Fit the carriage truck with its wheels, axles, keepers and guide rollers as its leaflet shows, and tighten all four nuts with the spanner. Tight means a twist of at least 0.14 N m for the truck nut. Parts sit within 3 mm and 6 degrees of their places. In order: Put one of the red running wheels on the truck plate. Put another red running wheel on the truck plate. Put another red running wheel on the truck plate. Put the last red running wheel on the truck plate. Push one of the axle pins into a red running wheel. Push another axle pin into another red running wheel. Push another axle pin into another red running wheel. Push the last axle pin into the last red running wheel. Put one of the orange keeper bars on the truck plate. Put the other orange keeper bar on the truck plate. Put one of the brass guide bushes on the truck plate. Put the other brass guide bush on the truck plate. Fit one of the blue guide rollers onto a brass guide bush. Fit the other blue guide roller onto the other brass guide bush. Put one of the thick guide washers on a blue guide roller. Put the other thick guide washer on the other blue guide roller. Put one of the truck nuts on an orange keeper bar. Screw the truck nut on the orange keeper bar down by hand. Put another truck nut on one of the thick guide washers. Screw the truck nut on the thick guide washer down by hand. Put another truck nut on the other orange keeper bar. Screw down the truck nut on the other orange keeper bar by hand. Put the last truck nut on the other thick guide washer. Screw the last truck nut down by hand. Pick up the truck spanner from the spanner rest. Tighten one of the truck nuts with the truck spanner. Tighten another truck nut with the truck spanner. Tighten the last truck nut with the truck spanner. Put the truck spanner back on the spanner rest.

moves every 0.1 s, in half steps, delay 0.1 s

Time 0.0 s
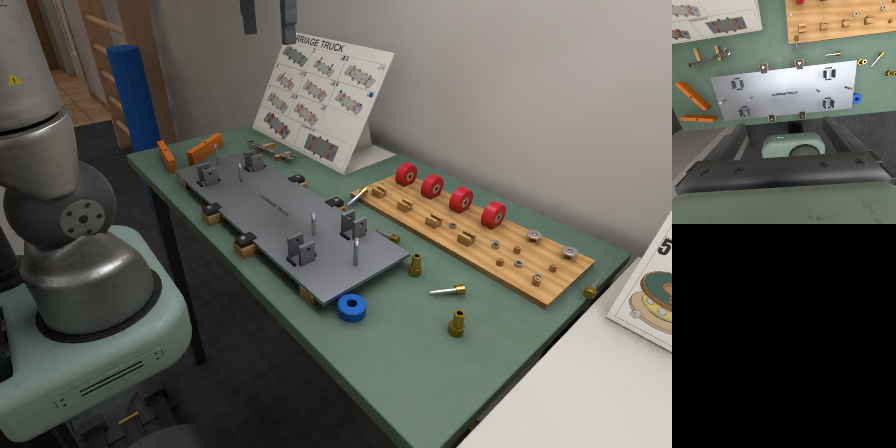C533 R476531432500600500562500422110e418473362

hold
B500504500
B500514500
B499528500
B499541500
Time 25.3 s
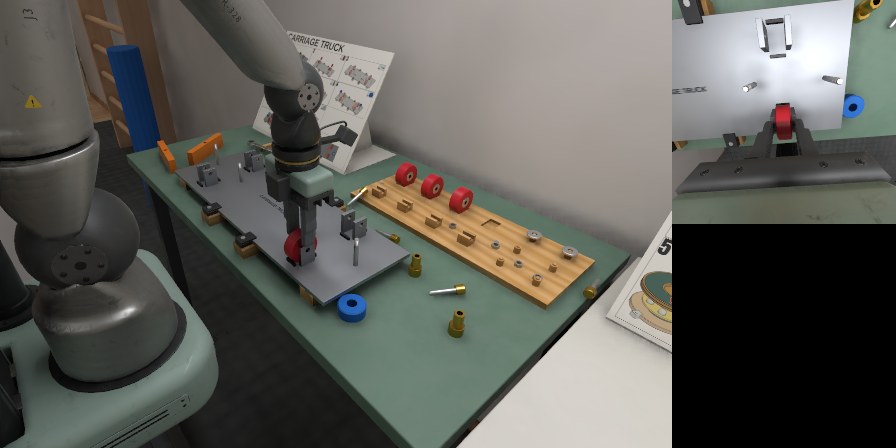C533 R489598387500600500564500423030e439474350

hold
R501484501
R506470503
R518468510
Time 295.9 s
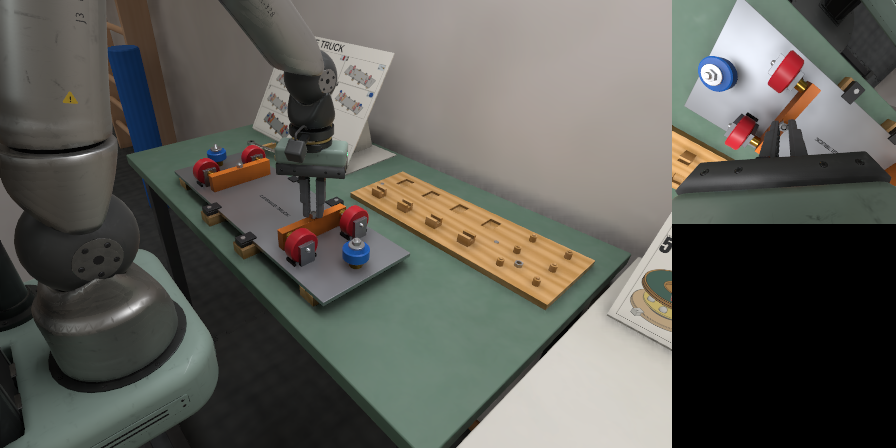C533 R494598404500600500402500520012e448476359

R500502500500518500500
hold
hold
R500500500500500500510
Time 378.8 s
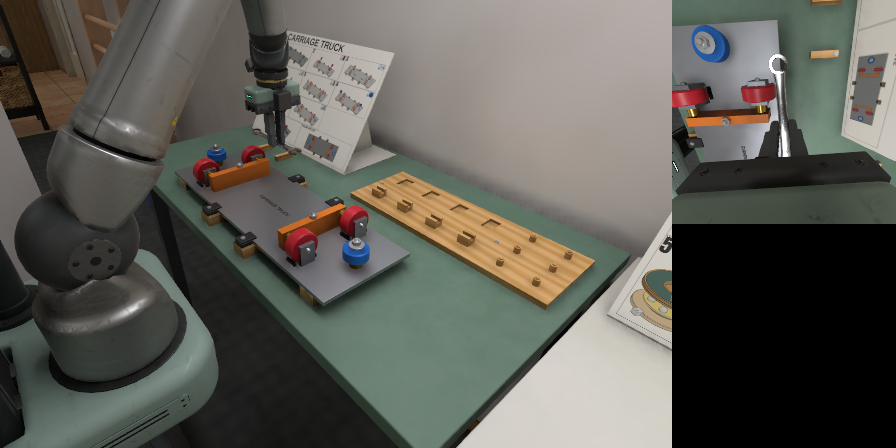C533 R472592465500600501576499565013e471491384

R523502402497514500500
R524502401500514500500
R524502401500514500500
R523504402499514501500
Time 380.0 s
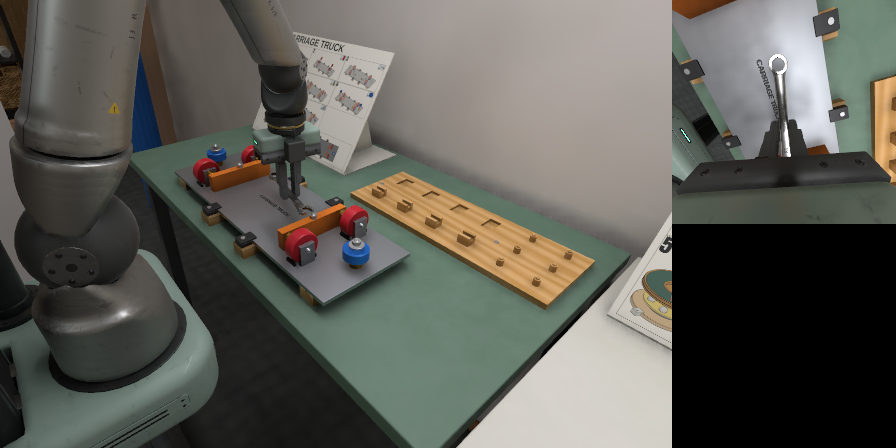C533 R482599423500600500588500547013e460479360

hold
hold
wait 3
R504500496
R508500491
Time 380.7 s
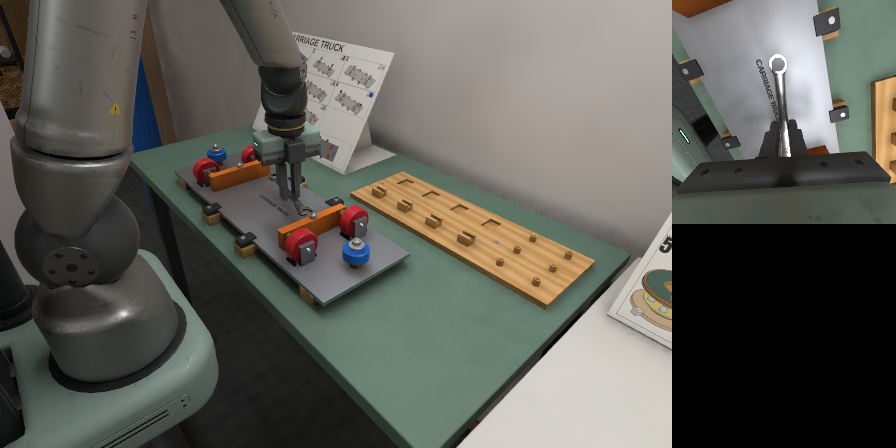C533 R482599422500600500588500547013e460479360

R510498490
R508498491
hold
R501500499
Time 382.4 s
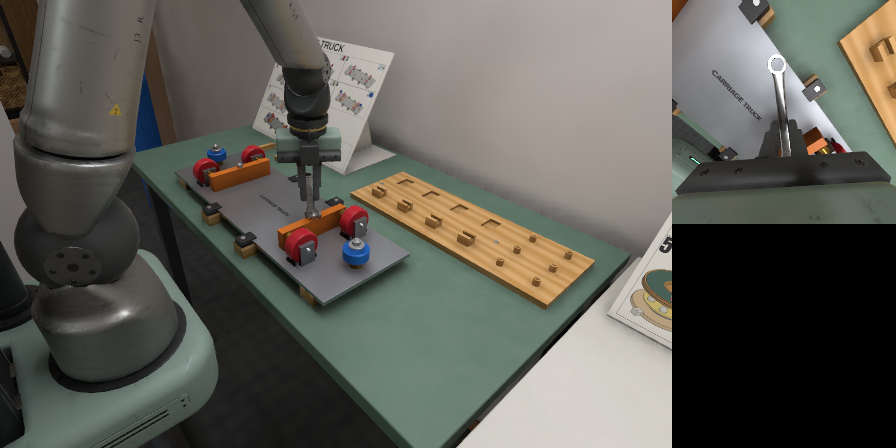C533 R492599421500600500600500503013e463480362

R514500500500522500500
R508500500
R506500500
hold
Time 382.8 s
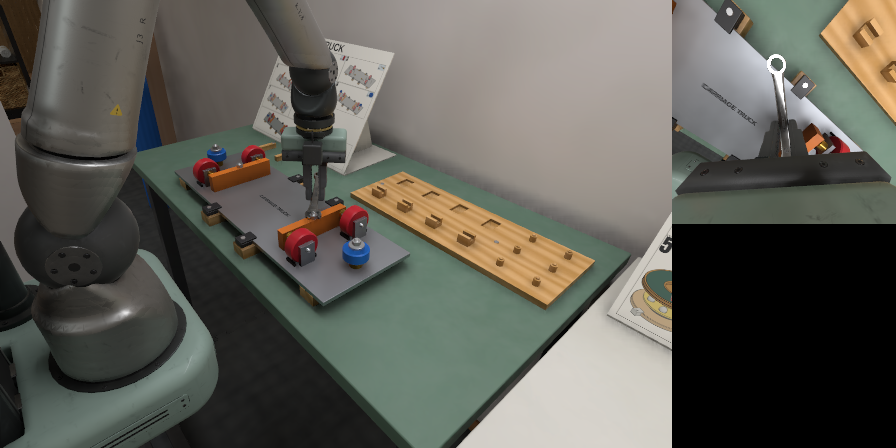C533 R494599422499600500600501494013e463480362

hold
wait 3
R497500503500494500500
R492500509501488499500
R490500518501488499500e509504503
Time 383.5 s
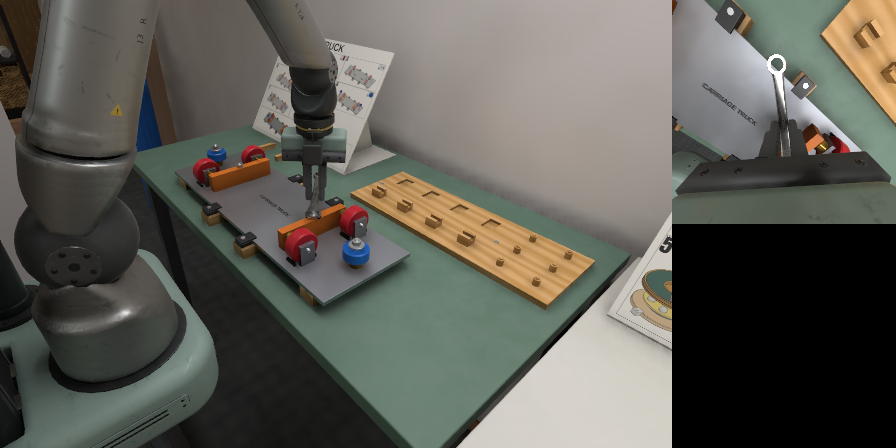C533 R493599422500600500600500497013e463480362

R493496524
R497482517
R501466507500500500500
R513466490500506500500
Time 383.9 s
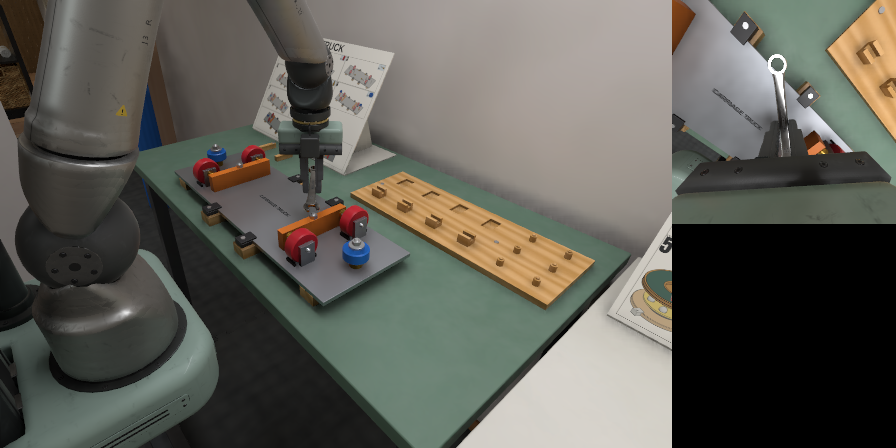C533 R492595426500600500600500499013e463480362

R525478480500512500500
R535488473500516500500
R538494470499520501500
R539496468500526500500
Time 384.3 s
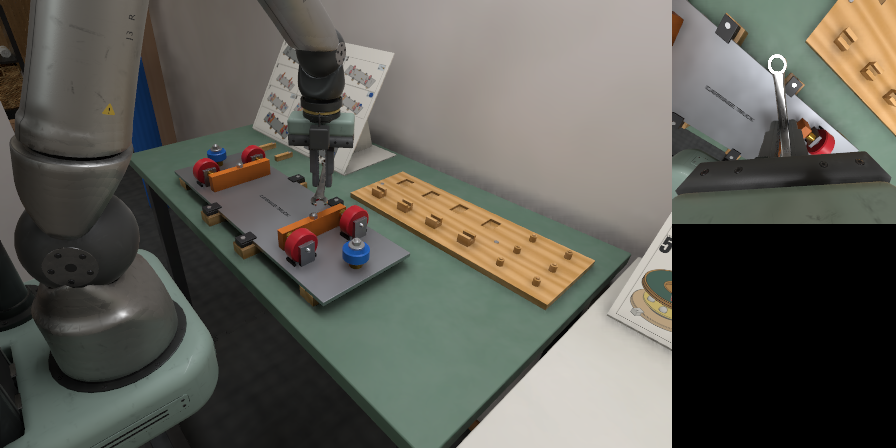C533 R499592420500600500599500487013e461479359

R541498467499534499500
R545500466499536499500
R551500463500536500500
R553498457500538500500
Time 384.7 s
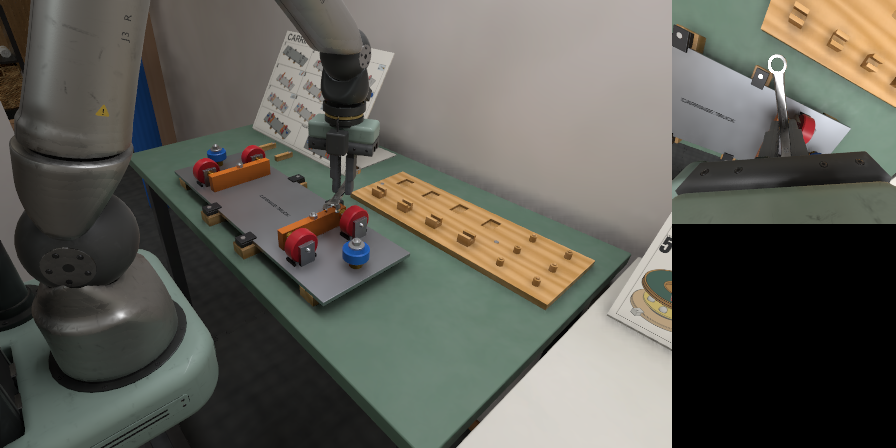C533 R510592412500600500592500461013e463479357

R555498456500538500500
R555500456500536500500
R553504457500534500500
R541510467499528499500
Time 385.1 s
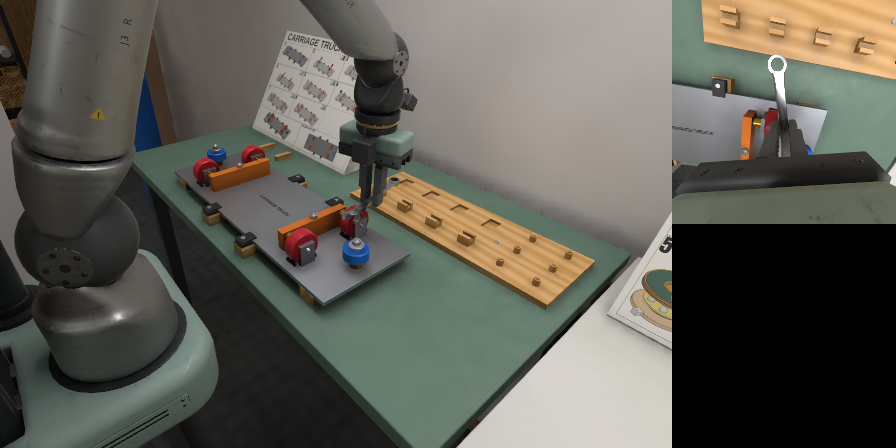C533 R522592403500600500578500437013e466480355

R527520479499520499500
R515526490
R507524496
R501514499500500500500
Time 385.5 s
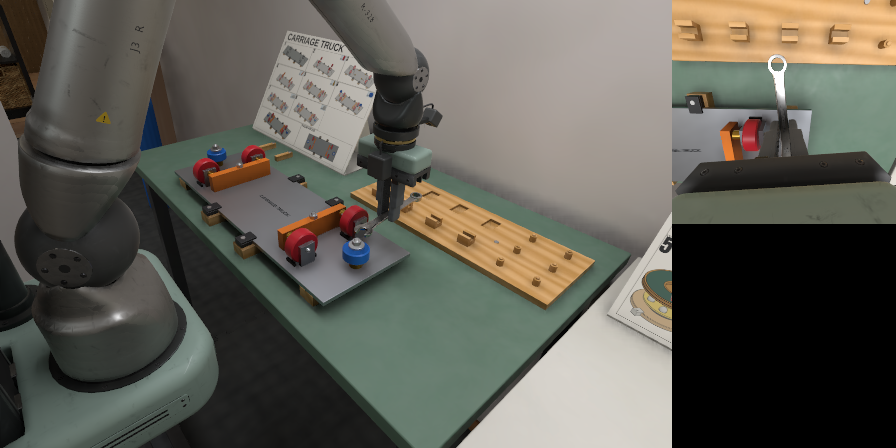C533 R526597400500600499572500430013e470482356

hold
hold
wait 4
R496500496
R493500490
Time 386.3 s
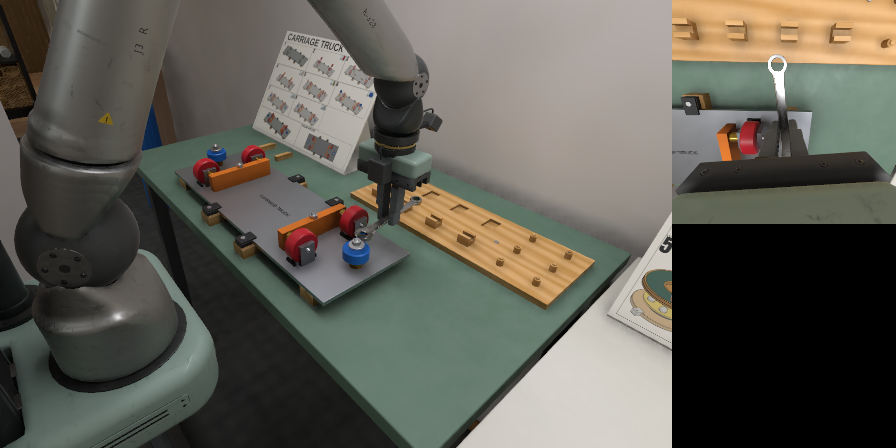C533 R526598400500600500572500430013e471482356

R491500489
R493500490
R496500493
R500500497501502501500
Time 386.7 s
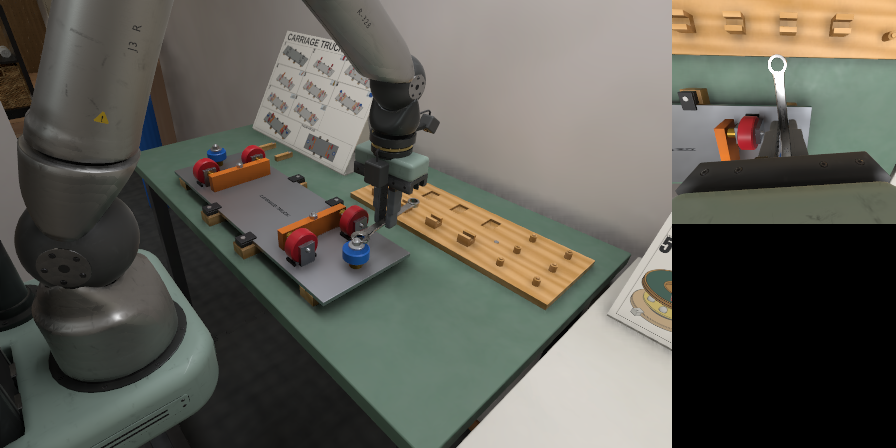C533 R524598397500600500572500430013e469481355

R500500500
R500500500500500500500
R499498499
R496498493
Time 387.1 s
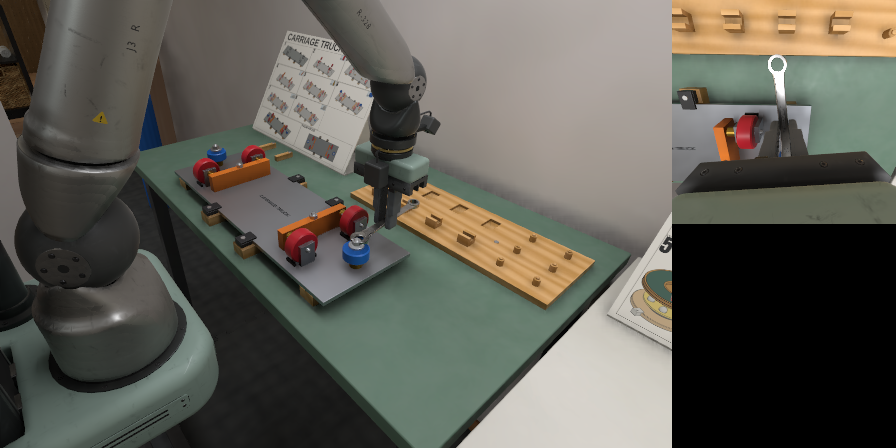C533 R524598397500600500571500430013e469481355

R493500487500502500500
R498500490500506500500
R504500493500512500500
R508500491500522500500
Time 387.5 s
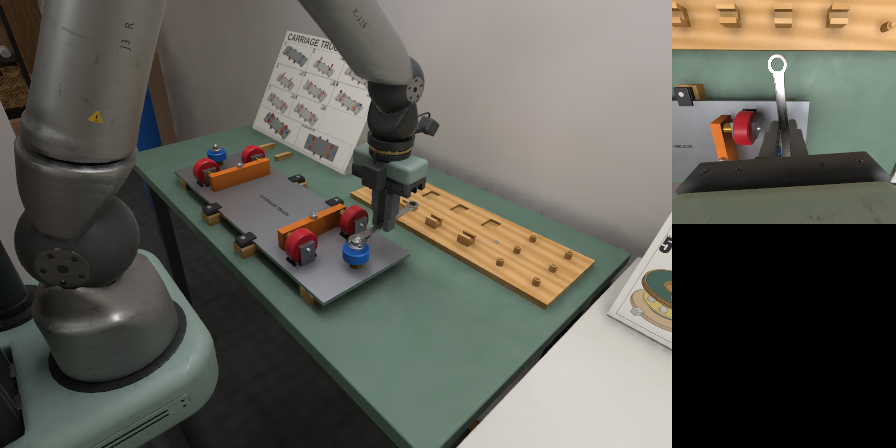C533 R524598395500600500569500428013e468481354

R511500486500532500500
R511500483500536500500
R511500483500536500500
R510500482500536500500
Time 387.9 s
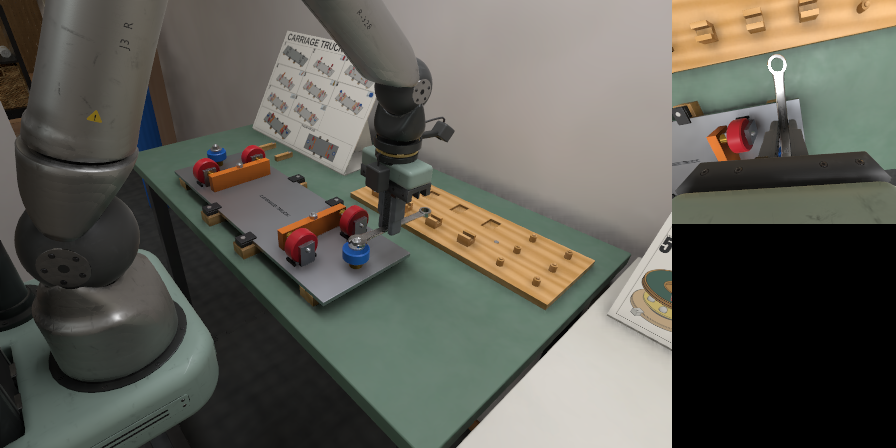C533 R526598392500600500551500414013e468481354

R508500480500536500500
R507500479500538500500
R507500479500536500500
R503500483499530501500
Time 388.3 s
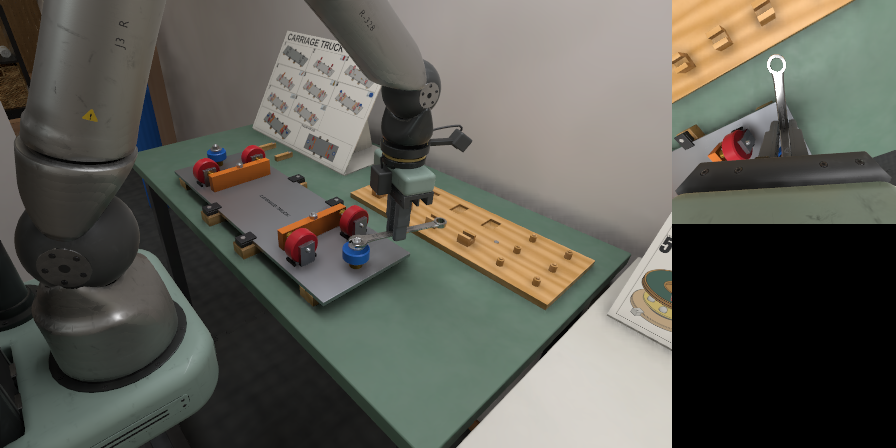C533 R528598388500600500525500403013e468480354

R501500487499522501500
R500500492501512501500
R499500496501506501500
hold
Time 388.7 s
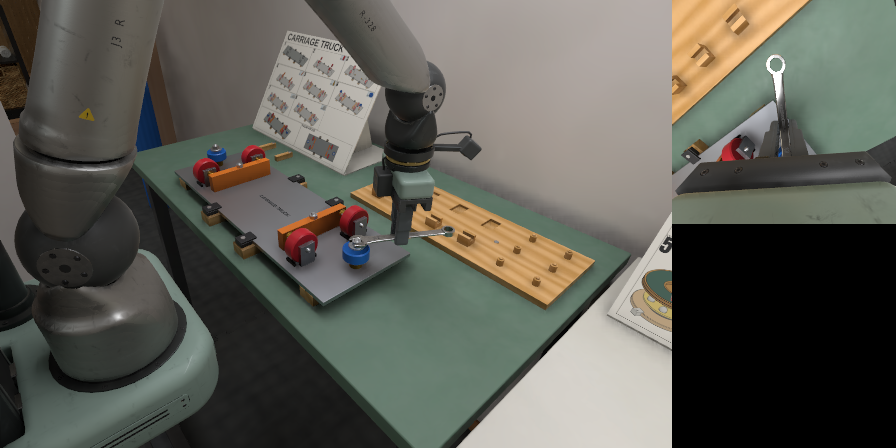C533 R529598386500600501513501401013e467480354

hold
hold
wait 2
R501502504500494500500
R506502511500486500500
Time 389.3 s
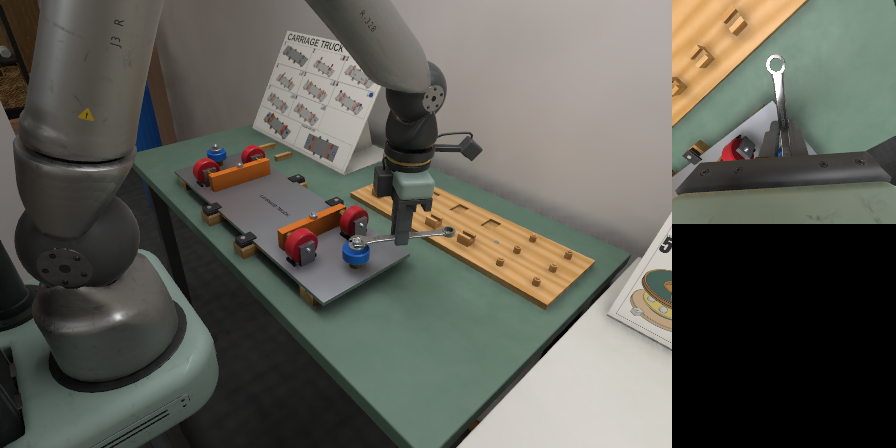C533 R529598386500600500514500401013e468480354

R516500515500488500500
R521496513
R516482510
R503470508
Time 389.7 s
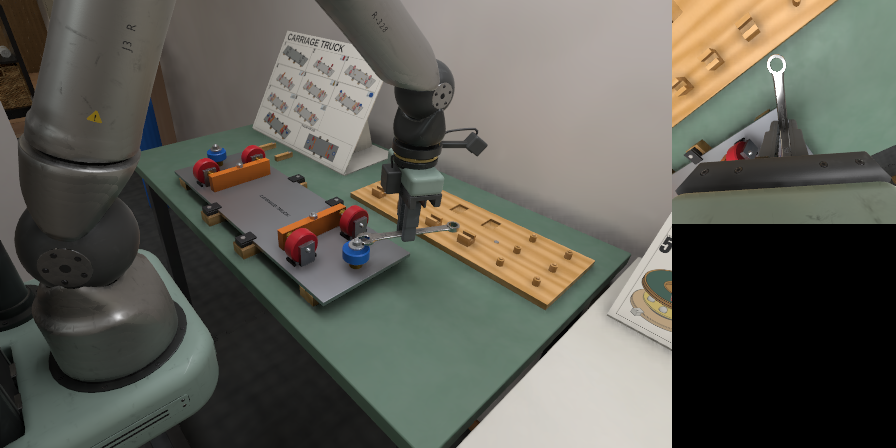C533 R532596389500600500519500402013e470481355

R482474521500506500500
R461484537500514500500
R441492557500518500500
R429496570500522500500
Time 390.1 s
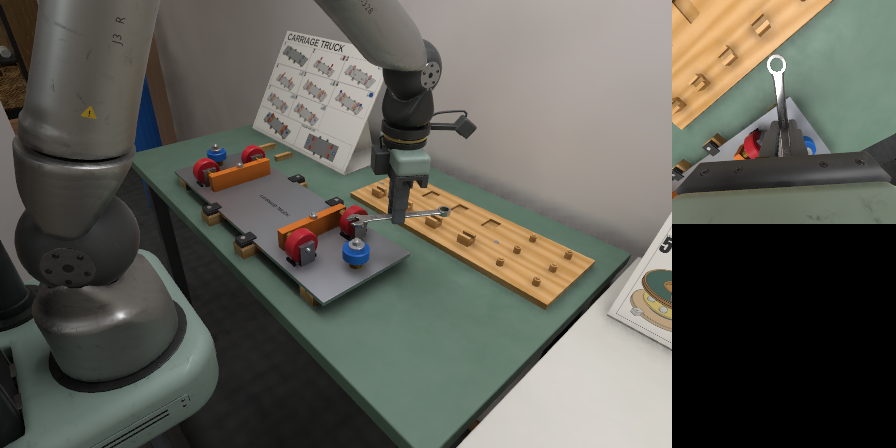C533 R524592397500600500510500401013e464479357

R423498576500524500500e475494514
R422500577500524500500
R423500576501524501500
R422500577501524501500
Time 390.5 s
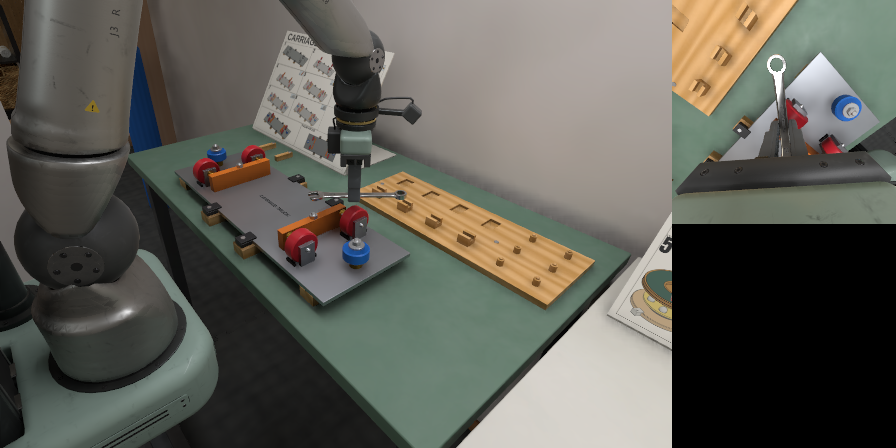C533 R507592414500600500491500400013e458478361

R422500577500524500500
R422502577500524500500
R422504577501524501500
R423504576501524501500
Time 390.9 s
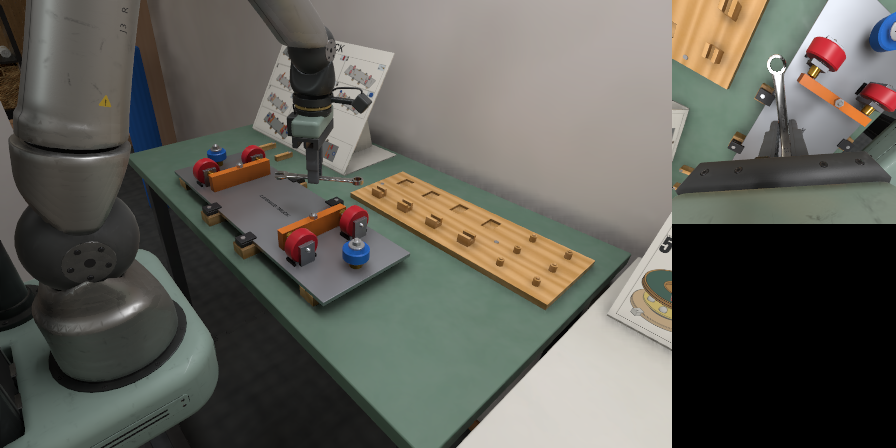C533 R489593431500600500473500404013e455479367

R424504574500522500500
R430506569500520500500
R448512550501516501500
R466520531501510501500
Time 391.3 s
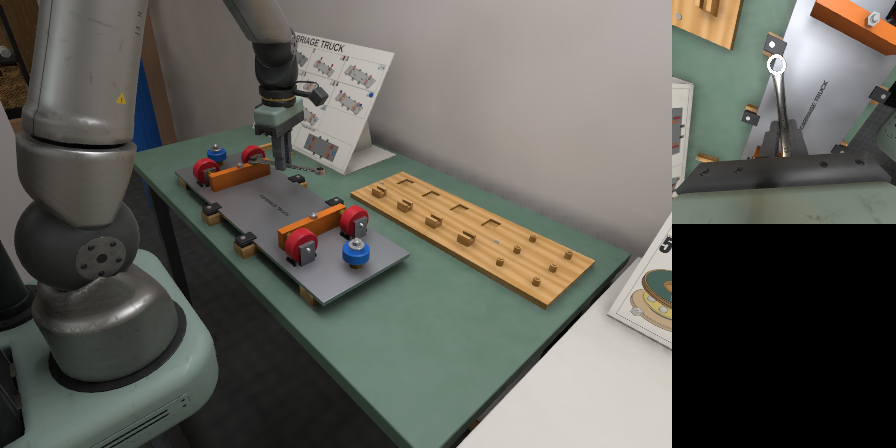C533 R474594445500600500459500409013e454481376

R485526516
R494526506500502500500
R500516503
R500504500
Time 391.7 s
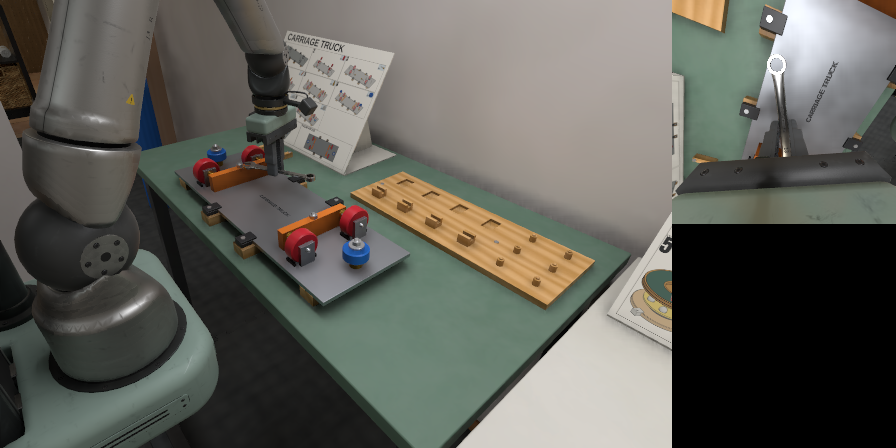C533 R472599447500600500456500410013e456483380

hold
hold
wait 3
R496500501
R490500502
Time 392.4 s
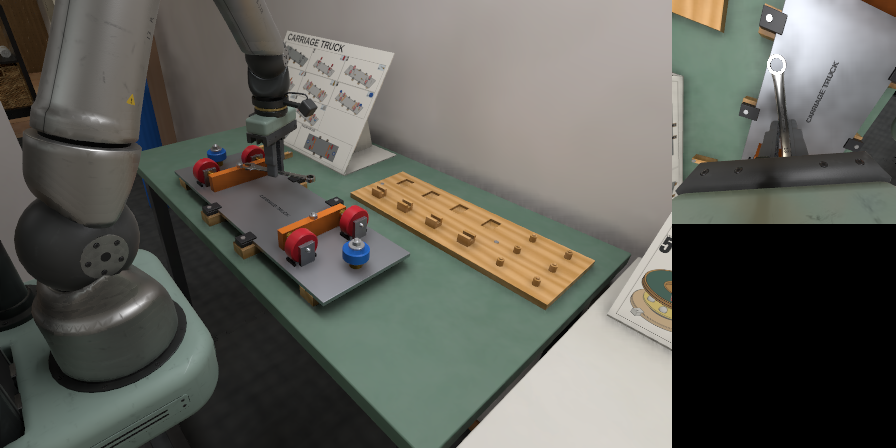C533 R472599447500600500456500410013e456483379

R487500502
R489500503
R490500502500500500500
hold
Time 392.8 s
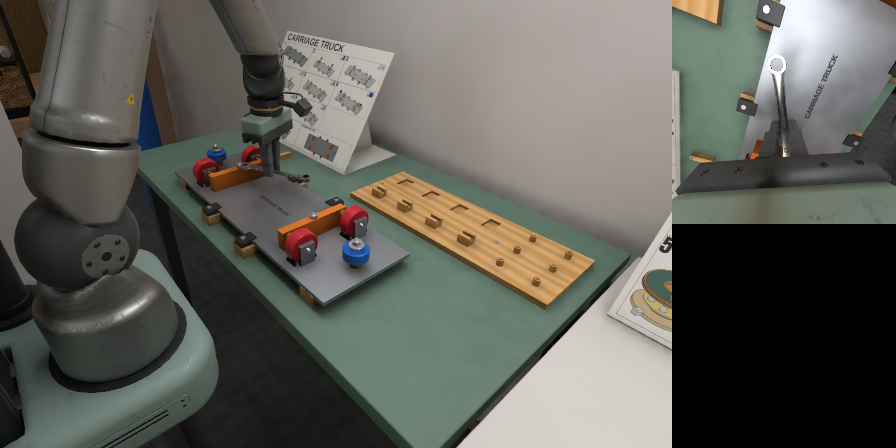C533 R469599448500600500456500410013e455483380

hold
R493500501
R486500503
R489500500500506500500
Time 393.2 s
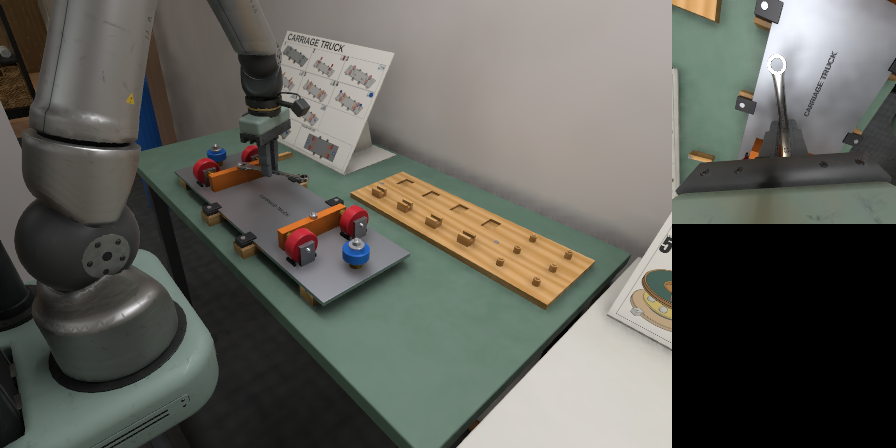C533 R468599448500600500456500410013e454483380

R494500494500514500500
R493500487500524500500
R489500483500534500500
R486498483500538500500
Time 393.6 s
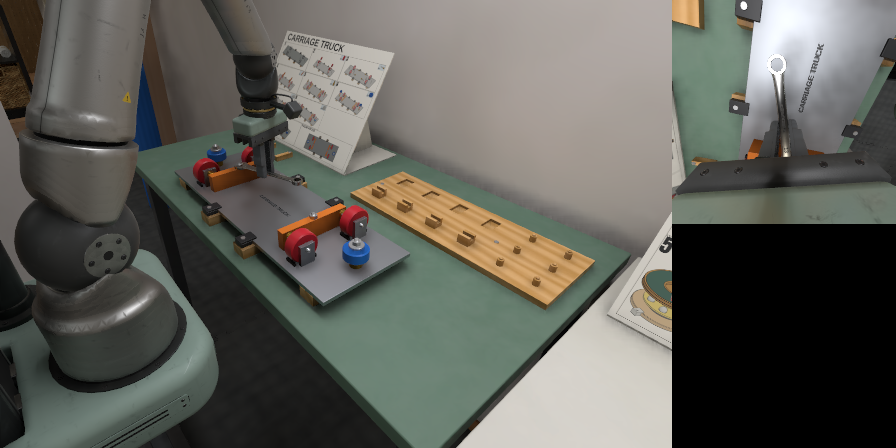C533 R466599445500600500441500419013e452482378

R486500483500538500500
R483500483500538500500
R481500485500538500500
R486500489500530500500
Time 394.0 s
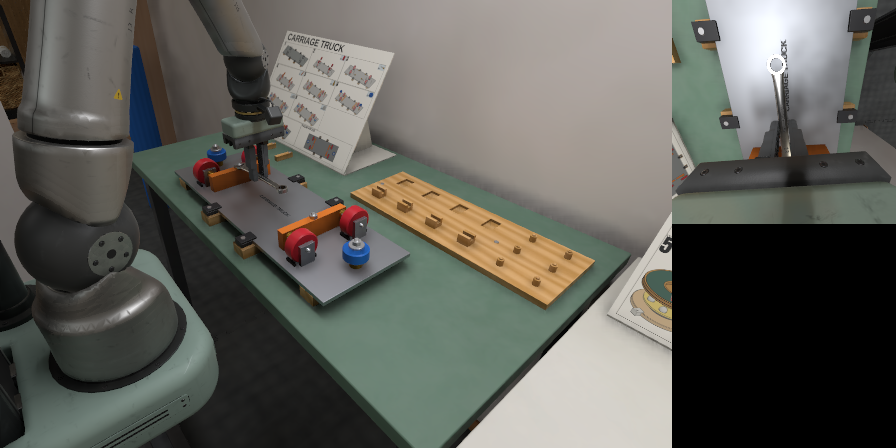C533 R463599442500600500420500439013e448480376

R487500493501522501500
hold
R496498499500506500500
hold
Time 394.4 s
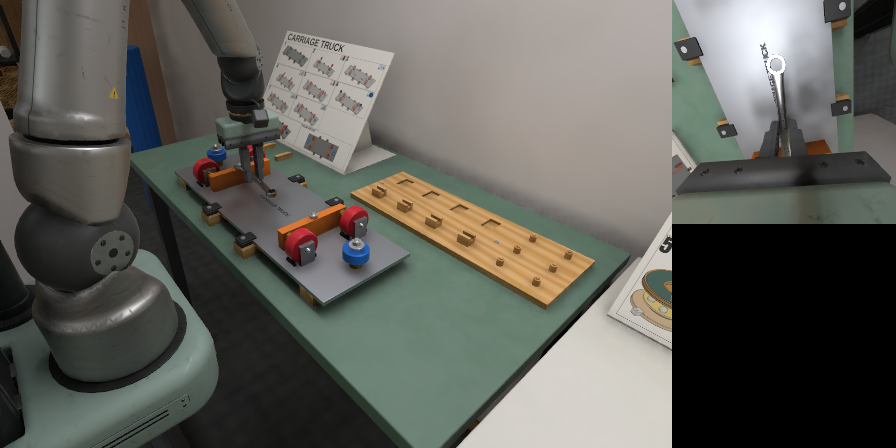C533 R462599441500600500415500447013e447479375

hold
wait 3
R504500501501492501500
R511500500501486501500
R520498491499490501500
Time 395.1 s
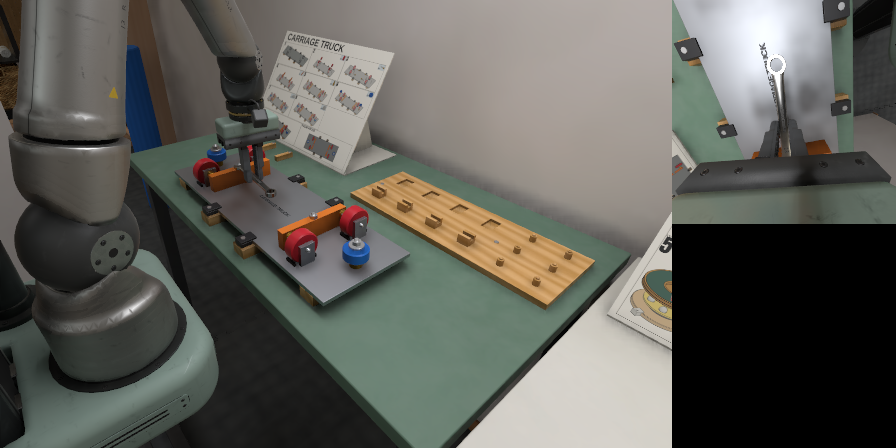C533 R462599441500600501417500444013e448480375

R521496487
R514484491
R506472497501498499500
R496472507501490499500
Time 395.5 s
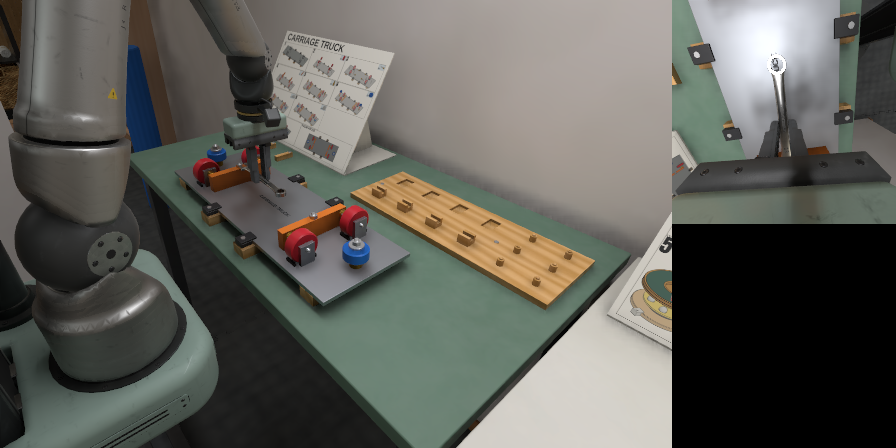C533 R466597439500600500418500442013e447479372

R489480514500482500500
R486488520497472500500
R485492521500466500500
R480496528500464500500e511506511
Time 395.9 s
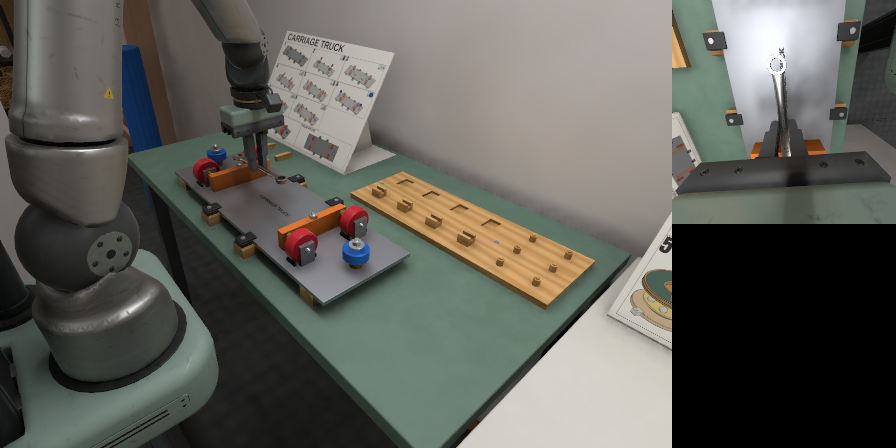C533 R463593442500600500430500429013e447479373

R476496533500464500500
R474496538500468500500
R471498538500470500500
R479498530500468500500
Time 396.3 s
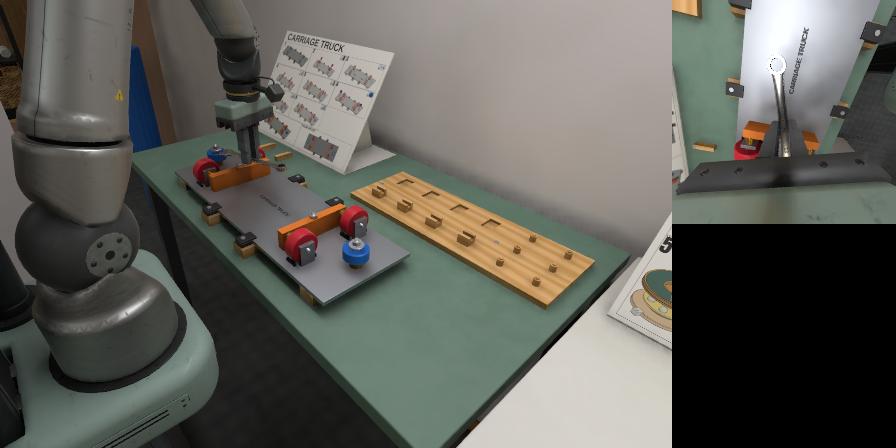C533 R458592450500600500450500413013e449481378

R485498521501464501500
R487498519501464501500
R489500520500464500500
R486500520500462500500
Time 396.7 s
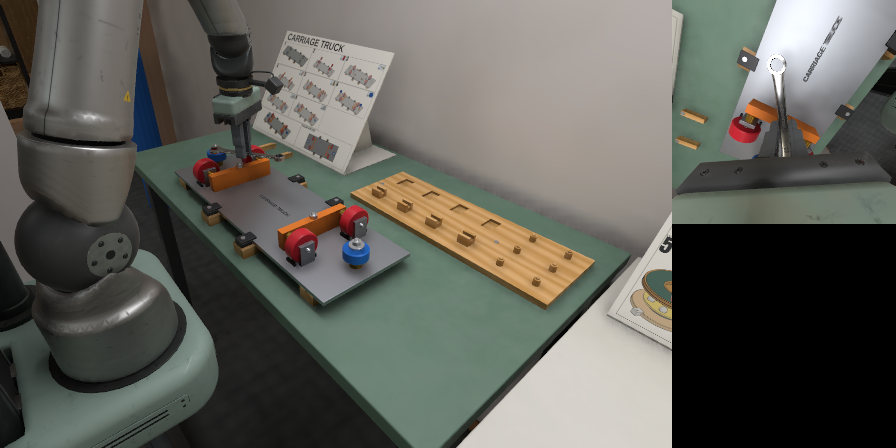C533 R454592455500600500476500403013e450482381

R486500520500464500500
R485500521500464500500
R483500523500464500500
R483498523500464500500
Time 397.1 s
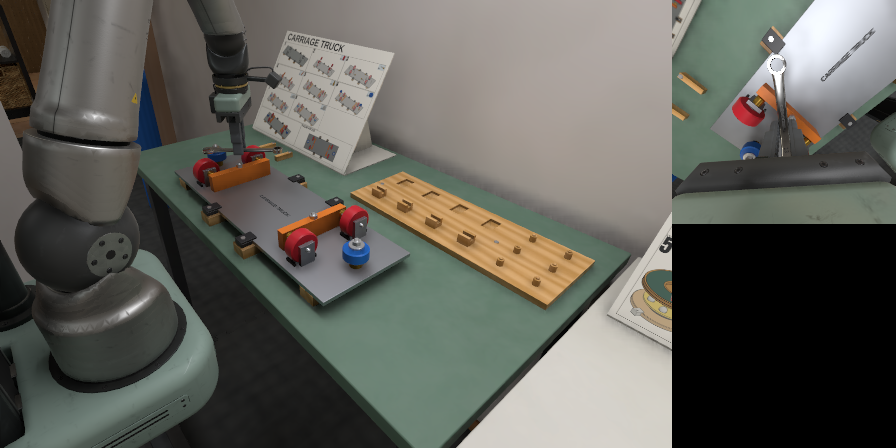C533 R451592460500600500504500400013e452484384

R483500523500462500500
R485500524500462500500
R483498526500464500500
R482500527501464499500
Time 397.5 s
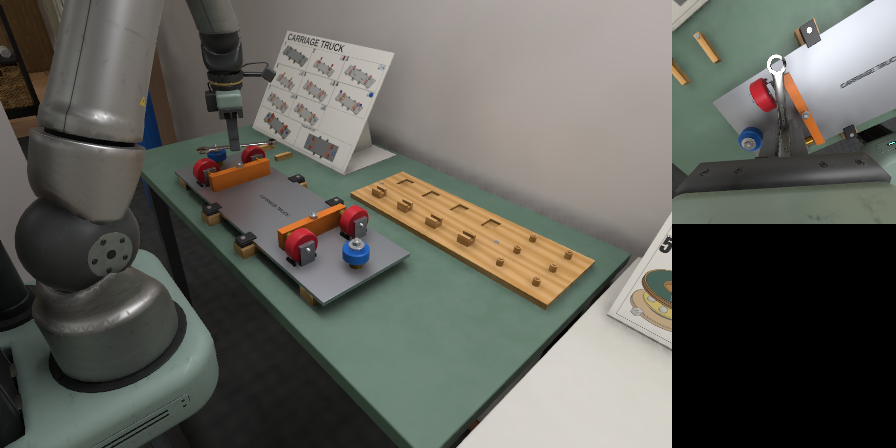C533 R447592465500600500533500406013e454487388

R480500526500464500500
R480500526500464500500e516514521
R482500527501464501500e516516521
R483500526500464500500
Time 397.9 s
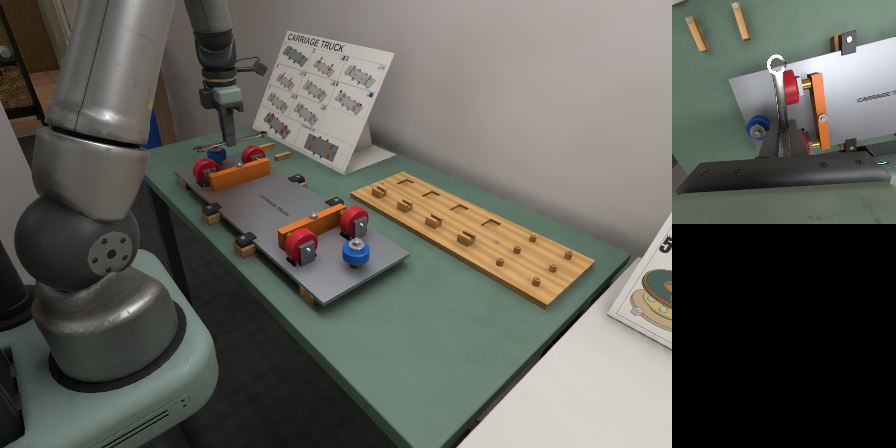C533 R443592471500600500558500419013e456490393

R480500526500462500500
R482500527500462500500
R482500527500464500500
R482498527500464500500
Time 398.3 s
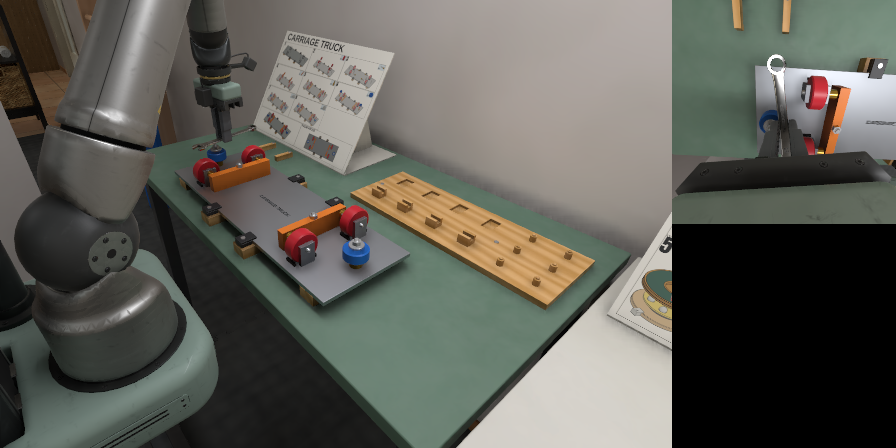C533 R439592477500600500579500439013e457494398

R480500526500464500500
R482500527503464500500
R482500527501464501500
R482498527500464500500
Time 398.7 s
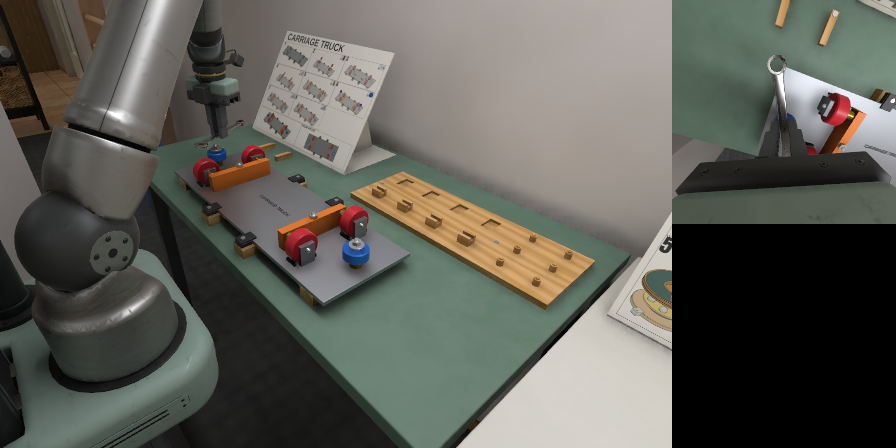C533 R435592483500600501593500464013e458498403

R480500526500464500500
R480500526500462500500
R482500527500462500500
R482500527501464499500
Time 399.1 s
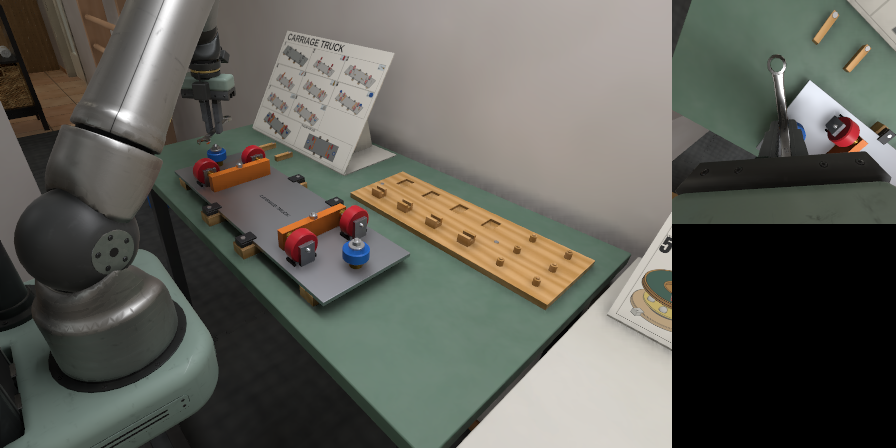C533 R430592489500600500600500492013e458503409

R480500526501464499500e503524523
R482502524500464500500
R486506523500466500500
R486510517500470500500
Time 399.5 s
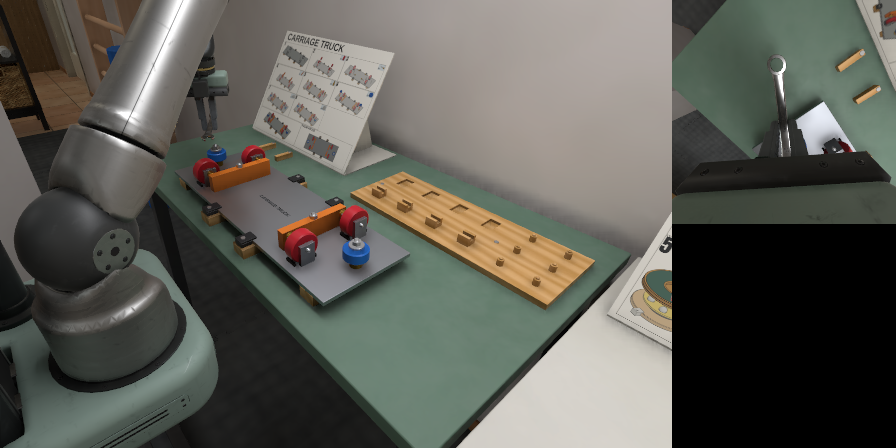C533 R426592494500600500598500520013e458508414

R489516514500478500500
R493522510
R494524506
R499514501
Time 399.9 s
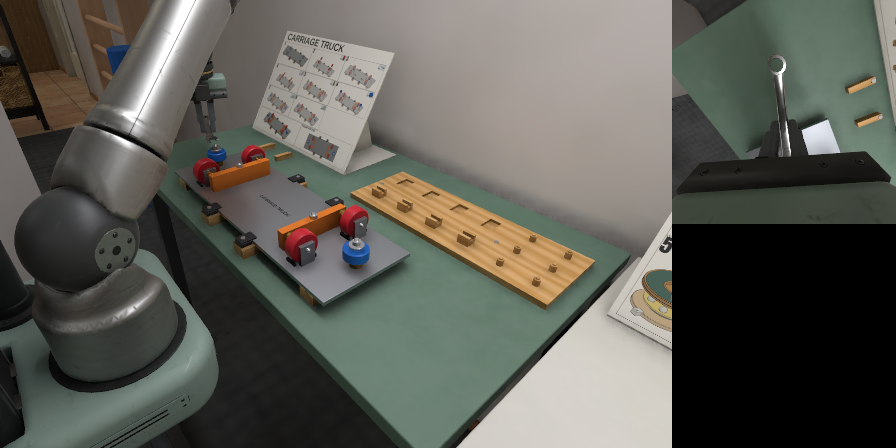C533 R424596497500600500595500533013e457512417

R501504501500498500500
hold
R500500500
hold
